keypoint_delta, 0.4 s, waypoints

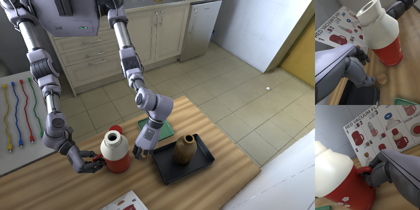R -186 688 288, 89 42 15, 16 0 -99, 0, tips 15 41 121, 21 50 125, 5 48 125, -12 41 60, -27 38 54. L -21 662 342, -2 100 2, 48 0 88, 49, tips 15 -16 124, 23 -79 126, 5 -80 125, -11 -40 66, -27 -38 59. Base. Camera 776, 5 74 67, 100 -7 0

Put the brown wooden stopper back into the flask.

R501500500t500501499i500502500m500499499r500500499l500500500 L504555515500501505496501495t500504500i500498499m500498500r500500500l500500500
